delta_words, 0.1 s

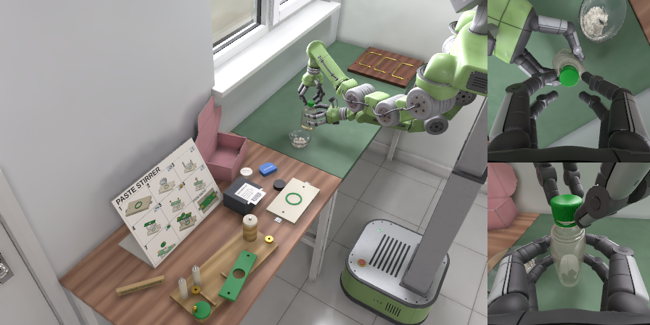R 318 1175 1657, -86 32 39, 41 0 91, 40, tips 18 -28 146, 18 28 146, -18 28 146, -18 -28 146. L 313 1101 1675, 0 100 0, -98 0 -18, 37, tips 18 27 146, 18 -26 146, -18 -26 147, -18 26 146. Base. Camera 1275, 0 67 75, 100 0 0

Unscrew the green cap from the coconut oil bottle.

R right 0 close 15t500525491i500462483m500462483r500539483 L right 5 away 1 cw 15 close 8t500494499i500508498m500508498r500492498 B500500500
